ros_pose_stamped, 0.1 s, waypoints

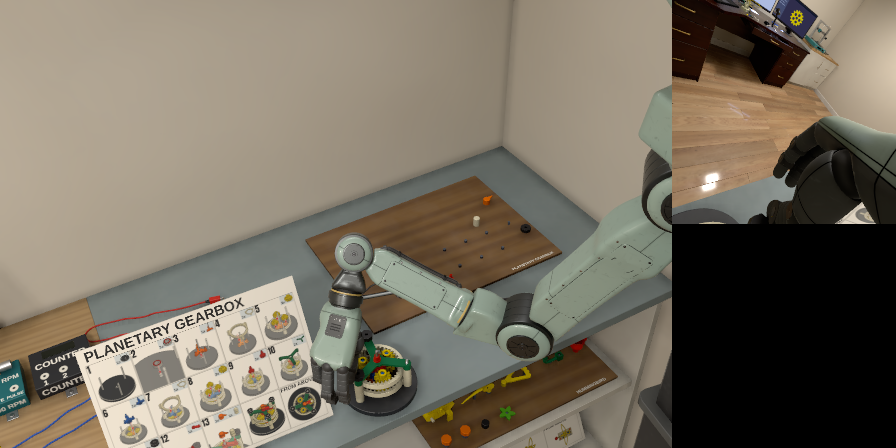R 279 487 108, -3 2 -100, -77 64 4, 27, tips 19 35 148, 30 81 150, 8 81 150, -13 48 80. Base. Camera -620 694 1271, 75 -18 -64, -30 -95 -8
pose: {position: {x: 0.2788, y: 0.4870, z: 0.1083}, orientation: {x: 0.423, y: -0.906, z: -0.016, w: 0.009}}
gripper: {position: 0.0269}
thumb: {thumb_x: 0.0188, thumb_y: 0.0350, thumb_z: 0.1480}
index: {index_x: 0.0304, index_y: 0.0809, index_z: 0.1502}
middle: {middle_x: 0.0081, middle_y: 0.0810, middle_z: 0.1501}
ring: {ring_x: -0.0133, ring_y: 0.0482, ring_z: 0.0796}
base: {forward: 0.0000, left: 0.0000, turn_left: 0.000}

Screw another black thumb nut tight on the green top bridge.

pose: {position: {x: 0.2901, y: 0.4730, z: 0.1183}, orientation: {x: 0.422, y: -0.906, z: -0.016, w: 0.008}}
gripper: {position: 0.0375}
thumb: {thumb_x: 0.0206, thumb_y: 0.0248, thumb_z: 0.1492}
index: {index_x: 0.0304, index_y: 0.0808, index_z: 0.1502}
middle: {middle_x: 0.0080, middle_y: 0.0818, middle_z: 0.1501}
ring: {ring_x: -0.0132, ring_y: 0.0484, ring_z: 0.0786}
